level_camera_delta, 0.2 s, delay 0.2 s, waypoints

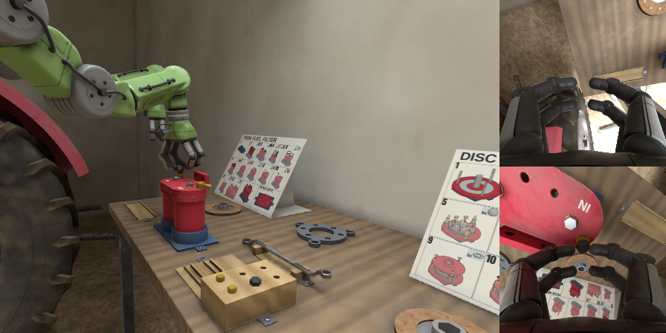R -195 138 886, 7 99 12, -86 0 51, 18, tips 18 -17 131, 18 17 131, -18 16 130, -18 -17 130. L -367 77 1182, 0 100 -1, 33 0 -94, 15, tips 19 15 131, 18 -16 131, -18 -15 131, -18 16 131. Base. Camera 1109, 0 14 99, 100 -2 0

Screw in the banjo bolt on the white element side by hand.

R484501501500391501499t500500500i500500500m500500500r500500500 L500500500500500500501t500500500i500500500m500501500r500499500 B500500500
